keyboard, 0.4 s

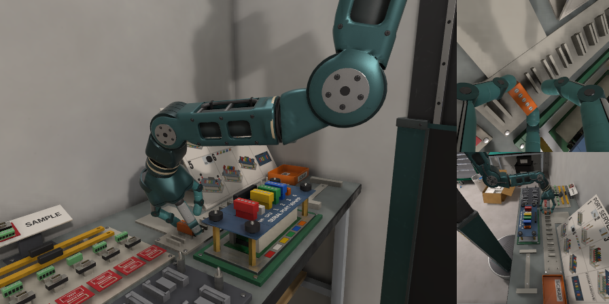R -90 280 591, 29 87 40, 96 -25 -16, 42, tips 0 -33 153, 18 11 150, -28 16 153. Base. Camera 320, -1 22 98, 100 3 0

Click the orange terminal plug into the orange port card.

> r20 x29 thumb 0 12 -7 index -9 -5 -6 middle 13 -8 -10
